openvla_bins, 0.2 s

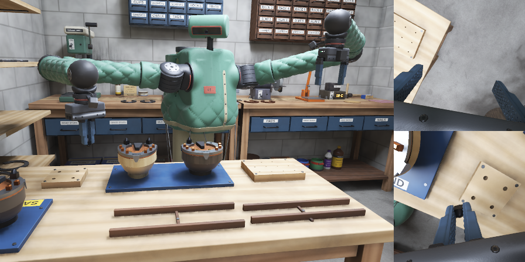R -351 29 905, -2 97 24, -65 17 -75, 13. L 495 -184 1047, -2 97 24, 90 -8 42, 110. Base. Camera 1198, 2 -97 -24

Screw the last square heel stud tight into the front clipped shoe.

161 112 129 129 69 114 0 128 128 128 128 128 128 255 128 128 128
